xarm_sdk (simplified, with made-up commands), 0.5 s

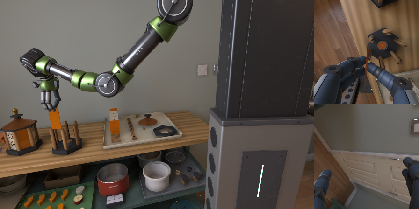R 476 -258 247, 84 -8 -54, 53 -5 84, 126, tips 0 -75 146, 12 74 147, -12 74 147. L 197 806 249, -11 2 -99, 98 -14 -11, 0, tips 0 8 145, 12 -8 146, -12 -7 147. Base. Camera -594 288 487, 96 1 -29, 0 -100 -3
right.set_servo_cartesian([475.9, -257.9, 247.1, 122.4, -0.1, 84.4])
right.set_gripper_position(850)
right.move_thumb(0.0, -74.9, 145.6)
right.move_index(11.5, 73.7, 146.7)
right.move_middle(-11.5, 73.7, 146.7)
left.set_servo_cartesian([196.6, 805.8, 248.6, -173.7, -0.2, 81.9])
left.set_gripper_position(0)
left.move_thumb(0.0, 8.1, 144.8)
left.move_index(11.5, -7.7, 146.1)
left.move_middle(-11.5, -7.4, 146.6)
base.move(0.0, 0.0, 0.0)

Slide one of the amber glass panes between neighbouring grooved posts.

right.set_servo_cartesian([475.9, -258.1, 247.0, 122.4, -0.1, 84.4])
right.move_index(11.5, 73.6, 146.8)
right.move_middle(-11.5, 73.6, 146.8)
left.set_servo_cartesian([196.6, 805.7, 241.1, -173.7, -0.3, 81.9])
left.move_thumb(0.0, 1.8, 141.9)
left.move_index(11.5, -1.6, 143.6)
left.move_middle(-11.5, -1.5, 144.4)
base.move(0.1, 0.0, 0.0)
